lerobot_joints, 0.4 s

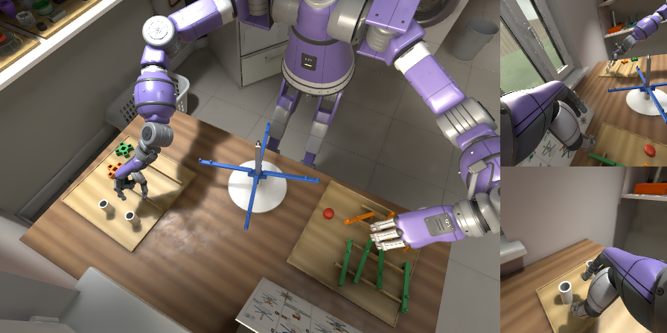R joints 97 43 -106 73 33 -49 136, 674 -310 104, 47 26 -85, 48 -88 0, 30, tips 15 15 125, 15 78 125, 6 43 74, -10 40 66. L joints 81 56 -29 66 99 -94 -37, 526 361 319, -10 -24 -96, -68 72 -11, 45, tips 15 -17 124, 21 -77 125, 4 -77 125, -12 -78 122. Torso joints 479. Base. Camera 841 196 918, -45 -24 -86, -46 89 -1
{"right_j1.pos": 97.2, "right_j2.pos": 43.1, "right_j3.pos": -105.7, "right_j4.pos": 72.9, "right_j5.pos": 33.1, "right_j6.pos": -49.4, "right_j7.pos": 135.8, "right_grip.pos": 32, "right_thumb_x.pos": 15.1, "right_thumb_y.pos": 15.1, "right_thumb_z.pos": 124.5, "right_index_x.pos": 15.0, "right_index_y.pos": 77.9, "right_index_z.pos": 125.5, "right_middle_x.pos": 6.2, "right_middle_y.pos": 43.1, "right_middle_z.pos": 74.0, "right_ring_x.pos": -9.9, "right_ring_y.pos": 40.4, "right_ring_z.pos": 65.8, "left_j1.pos": 81.3, "left_j2.pos": 56.0, "left_j3.pos": -28.6, "left_j4.pos": 66.2, "left_j5.pos": 99.4, "left_j6.pos": -93.6, "left_j7.pos": -37.4, "left_grip.pos": 47, "left_thumb_x.pos": 14.6, "left_thumb_y.pos": -16.6, "left_thumb_z.pos": 124.3, "left_index_x.pos": 21.0, "left_index_y.pos": -76.7, "left_index_z.pos": 125.2, "left_middle_x.pos": 4.1, "left_middle_y.pos": -76.8, "left_middle_z.pos": 124.8, "left_ring_x.pos": -12.4, "left_ring_y.pos": -77.6, "left_ring_z.pos": 121.7, "t1.pos": 479.3, "forward.pos": 0.0, "left.pos": 0.0, "turn_left.pos": 0.0}

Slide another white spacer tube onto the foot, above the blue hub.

{"right_j1.pos": 96.0, "right_j2.pos": 43.5, "right_j3.pos": -105.4, "right_j4.pos": 72.0, "right_j5.pos": 31.4, "right_j6.pos": -47.6, "right_j7.pos": 136.8, "right_grip.pos": 30, "right_thumb_x.pos": 15.2, "right_thumb_y.pos": 15.7, "right_thumb_z.pos": 124.0, "right_index_x.pos": 15.0, "right_index_y.pos": 76.8, "right_index_z.pos": 125.5, "right_middle_x.pos": 6.1, "right_middle_y.pos": 44.1, "right_middle_z.pos": 74.0, "right_ring_x.pos": -9.9, "right_ring_y.pos": 40.4, "right_ring_z.pos": 66.8, "left_j1.pos": 81.3, "left_j2.pos": 55.9, "left_j3.pos": -28.6, "left_j4.pos": 66.2, "left_j5.pos": 99.3, "left_j6.pos": -93.6, "left_j7.pos": -37.4, "left_grip.pos": 47, "left_thumb_x.pos": 14.7, "left_thumb_y.pos": -16.3, "left_thumb_z.pos": 124.3, "left_index_x.pos": 20.9, "left_index_y.pos": -76.4, "left_index_z.pos": 125.2, "left_middle_x.pos": 4.1, "left_middle_y.pos": -76.9, "left_middle_z.pos": 124.9, "left_ring_x.pos": -12.4, "left_ring_y.pos": -77.4, "left_ring_z.pos": 121.6, "t1.pos": 479.3, "forward.pos": -0.2, "left.pos": -0.1, "turn_left.pos": 0.0}
